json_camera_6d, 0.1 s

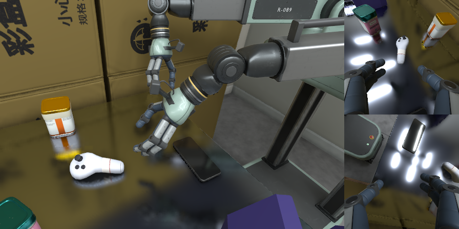R -26 -94 700, 7 97 21, -52 22 -83, 79, tips 0 -49 146, 12 48 147, -12 48 147. L -71 49 502, -72 61 34, -16 -62 77, 69, tips 0 44 145, 12 -43 146, -12 -43 147. Camera 466, 8 -80 -59
{"right": {"position": [-0.026, -0.094, 0.700], "rotation": [0.853, 0.051, -0.520, -0.518, 0.219, -0.827], "gripper": 0.079, "thumb": [0.000, -0.049, 0.146], "index": [0.012, 0.048, 0.147], "middle": [-0.012, 0.048, 0.147]}, "left": {"position": [-0.071, 0.049, 0.502], "rotation": [-0.674, -0.498, -0.545, -0.164, -0.619, 0.768], "gripper": 0.069, "thumb": [0.000, 0.044, 0.145], "index": [0.012, -0.043, 0.146], "middle": [-0.012, -0.043, 0.147]}}

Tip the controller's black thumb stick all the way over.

{"right": {"position": [-0.026, -0.094, 0.700], "rotation": [0.853, 0.051, -0.520, -0.518, 0.219, -0.827], "gripper": 0.080, "thumb": [0.000, -0.049, 0.146], "index": [0.012, 0.048, 0.147], "middle": [-0.012, 0.048, 0.147]}, "left": {"position": [-0.064, 0.044, 0.499], "rotation": [-0.676, -0.497, -0.544, -0.164, -0.619, 0.768], "gripper": 0.070, "thumb": [0.000, 0.044, 0.145], "index": [0.012, -0.043, 0.146], "middle": [-0.012, -0.043, 0.147]}}
